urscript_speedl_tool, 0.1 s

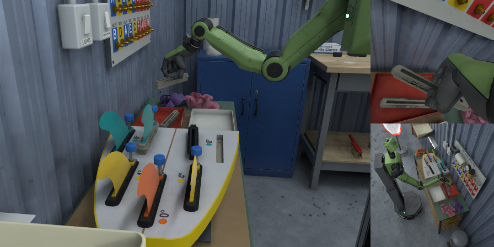R -46 299 1220, -8 99 -11, -79 0 61, 6, tips 17 32 107, 18 61 108, 7 45 63, -10 43 55. Base. Camera 485, 0 36 93, 100 -1 0

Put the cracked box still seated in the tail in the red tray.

speedl(in_tool([0.090, 0.082, 0.165, -0.02, -0.07, -0.34]), a=5)
rq_move(255)
set_thumb([0.000, 0.000, 0.000])
set_index([0.000, 0.000, 0.000])
set_middle([0.000, 0.000, 0.000])
set_ring([0.000, 0.000, 0.000])
set_base([0.000, 0.000, 0.00])
